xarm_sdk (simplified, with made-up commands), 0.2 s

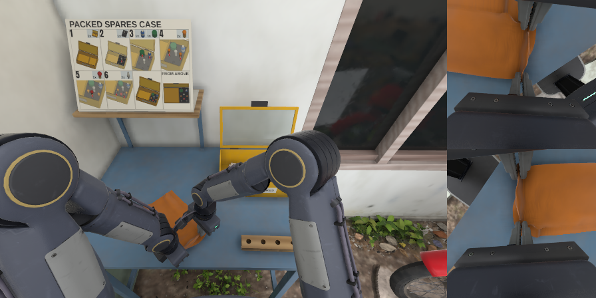R 371 80 23, -5 14 -99, 69 72 6, 3. L 300 153 21, 14 -5 -99, -69 -72 -6, 5. Base. Head 0 41. Camera 57 1 697, 75 0 -66, 0 -100 0
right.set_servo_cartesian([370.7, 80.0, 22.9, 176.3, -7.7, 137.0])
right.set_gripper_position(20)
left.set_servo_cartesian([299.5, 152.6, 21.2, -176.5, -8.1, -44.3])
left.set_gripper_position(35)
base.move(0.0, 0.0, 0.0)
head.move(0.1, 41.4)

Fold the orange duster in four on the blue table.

right.set_servo_cartesian([371.6, 81.6, 31.0, 176.6, -7.8, 136.0])
right.set_gripper_position(34)
left.set_servo_cartesian([299.8, 154.3, 29.3, -176.8, -7.9, -44.7])
left.set_gripper_position(30)
base.move(0.0, -0.2, 0.0)
